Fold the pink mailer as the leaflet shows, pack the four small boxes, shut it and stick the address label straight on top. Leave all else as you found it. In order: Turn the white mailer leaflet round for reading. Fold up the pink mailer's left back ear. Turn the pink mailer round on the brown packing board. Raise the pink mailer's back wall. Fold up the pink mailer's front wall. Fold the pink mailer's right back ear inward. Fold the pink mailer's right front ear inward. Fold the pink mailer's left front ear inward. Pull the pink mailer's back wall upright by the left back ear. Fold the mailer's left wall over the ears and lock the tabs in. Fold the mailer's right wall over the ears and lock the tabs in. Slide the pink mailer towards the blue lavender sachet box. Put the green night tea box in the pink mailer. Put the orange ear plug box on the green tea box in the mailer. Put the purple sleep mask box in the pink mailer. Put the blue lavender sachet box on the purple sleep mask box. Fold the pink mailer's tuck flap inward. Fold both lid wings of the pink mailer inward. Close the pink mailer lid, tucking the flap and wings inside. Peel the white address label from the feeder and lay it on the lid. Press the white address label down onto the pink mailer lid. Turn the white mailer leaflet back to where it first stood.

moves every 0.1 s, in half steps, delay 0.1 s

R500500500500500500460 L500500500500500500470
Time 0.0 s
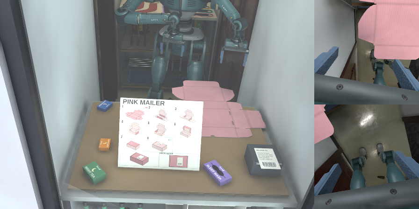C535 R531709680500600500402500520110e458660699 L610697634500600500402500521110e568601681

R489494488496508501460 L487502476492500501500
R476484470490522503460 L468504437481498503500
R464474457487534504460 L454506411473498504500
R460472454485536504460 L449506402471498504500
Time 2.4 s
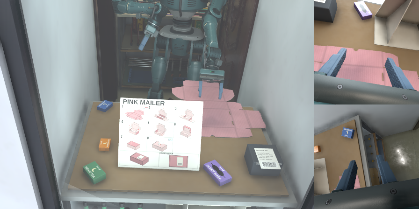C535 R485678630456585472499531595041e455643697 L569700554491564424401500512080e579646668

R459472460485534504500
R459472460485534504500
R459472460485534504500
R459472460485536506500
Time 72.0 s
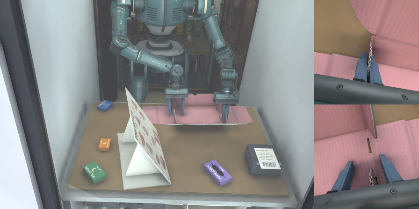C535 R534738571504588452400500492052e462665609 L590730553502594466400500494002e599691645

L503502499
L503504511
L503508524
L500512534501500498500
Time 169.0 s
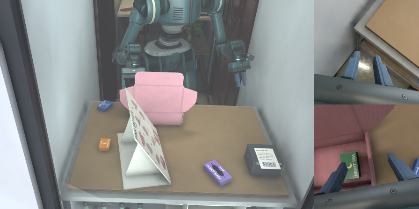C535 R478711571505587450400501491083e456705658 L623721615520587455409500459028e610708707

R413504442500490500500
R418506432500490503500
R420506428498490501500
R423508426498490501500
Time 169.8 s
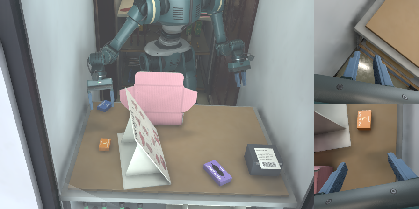C535 R445714543513587452403501475083e443692640 L623721615520587455409500459028e610708707

R531512398500490503500
R537514399498490501500
R539514398498490501500
R538514406498490501500
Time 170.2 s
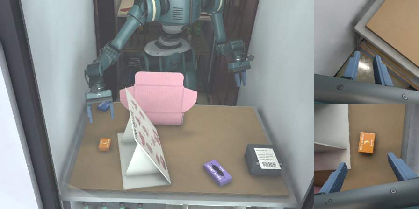C535 R450717522517587453405501468083e449684621 L623721615520587455409500459028e610708707

R525506439
R513502477
R505500496
hold
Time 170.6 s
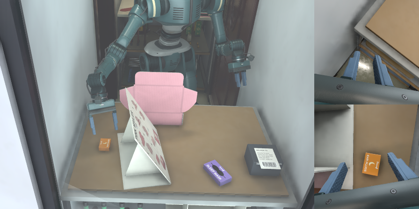C535 R454718509519587453407500464083e457675609 L623721615520587455409500459028e610708707

R502508499500498500497
R496540495500494500500
R493574491501490502497
R495588491501492502497
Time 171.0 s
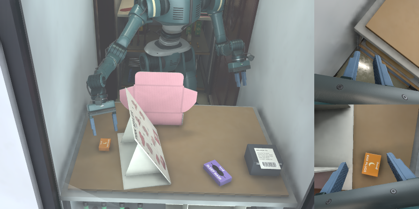C535 R454722509519586454408500462080e458675608 L623721616520587455409500459028e610708707

R499578496500496500497
R500550500498500501497
R498524501498500501497
R498510501500500500497
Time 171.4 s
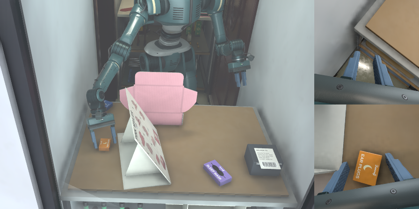C535 R454737508521587454409500458074e463669602 L623721615520587455409500459028e610708707

R500504500500500500497
R500500500500500500497
R500502500501500502497
R500502500500502500497
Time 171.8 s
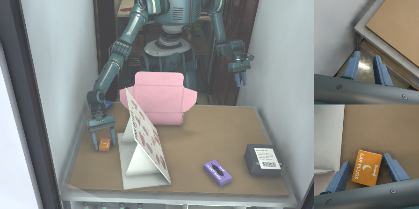C535 R454738508521586454409500458068e464667601 L623721615520587455409500459028e610708707

R500500500500500500497
R501502502502500499497
R500500500500500500497
R500500500500500500497
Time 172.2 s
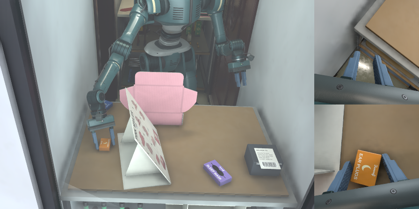C535 R454739508520587454409500459062e464666601 L623721615520587455409500459028e610708707

R500500500500500500497
R500500500500500500497
R500500500500500500497
R500500500500500500497
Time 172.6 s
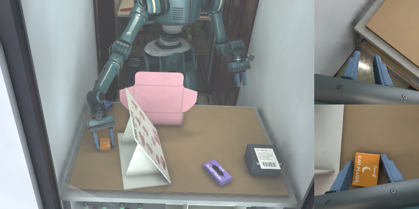C535 R454739508520587454409500459056e464666601 L623721615520587455409500459028e610708707

R500500500500500500497
R500500500500500500497
R500500500500500500497
R500500500500500500497
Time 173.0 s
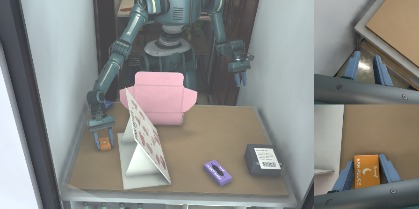C535 R454739508520587454409500459050e464666601 L623721615520587455409500459028e610708707

R500500500500500500497
R500500500500500500497
R500500500500500500497
R500500500500500500497
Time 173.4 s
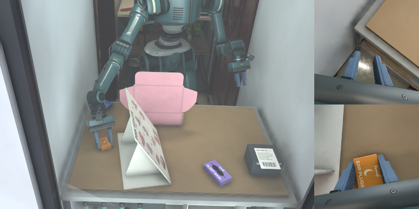C535 R454738508520587454409500459045e464666601 L623721615520587455409500459028e610708707

R500496500
R497478500500500500497
R498458501
R498448504
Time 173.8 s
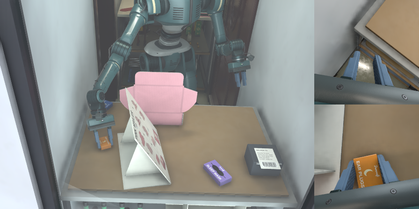C535 R454737508520587455409500459044e463669602 L623721615520587455409500459028e610708707

R493448521500502500500
R484448541500506500500
R477450561500508500500
R473452578499508498500
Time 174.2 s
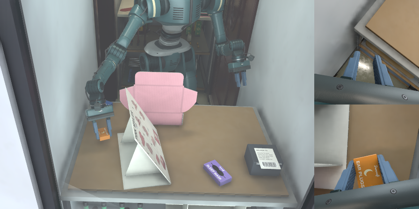C535 R452726512519587454408499461044e456678611 L623721615520587455409500459028e610708707

R469460589499510498500e446542586
R470468598500510500500
R477476603502510499500
R484484605502512499500
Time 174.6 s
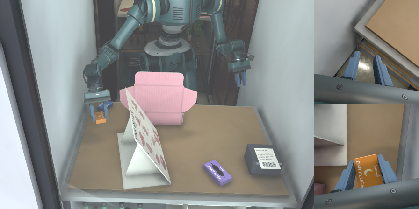C535 R446717530516587452406499467044e444687629 L623721615520587455409500459028e610708707

R493494607502512499500
R508500606500512500500
R528500596500512500500
R560500569500512500500
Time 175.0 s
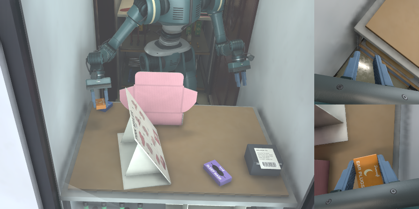C535 R445715553512587451403499475044e441694649 L623721615520587455409500459028e610708707

R588500543502512499500
R604502525502512499500e543530506
R608500517500512500500
R609498515500512500500
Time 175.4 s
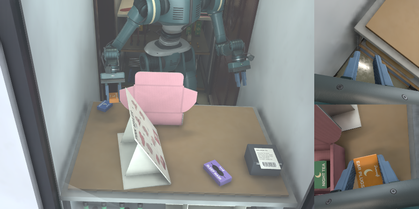C535 R460715564507587451401499484044e447700657 L623721615520587455409500459028e610708707

R609496515499510498500
R608498514500510497500
R604504515502510499500
R592518513500510500500
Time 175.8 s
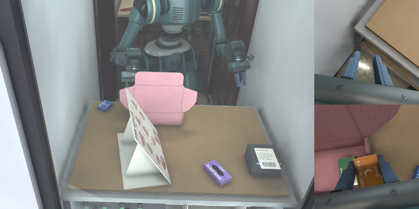C535 R483714567504586450400500492044e457705654 L623721615520587455409500459028e610708707

R572536510500506500500
R538562506
R512574503
R501562502
